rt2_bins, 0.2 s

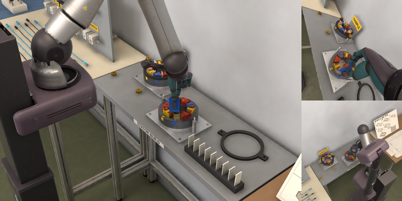R 454 -79 1006, 0 1 -100, 75 66 0, 20, tips 15 28 124, 24 64 125, 7 64 125, -10 43 56, -22 42 51. Base. Camera -268 -969 1806, 46 67 -58, 81 -58 -2

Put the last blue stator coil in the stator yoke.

0 128 126 123 128 128 128 240 128 128 128 128 128 128 128 128 128 128 128 128 128 128 128 128 128 128
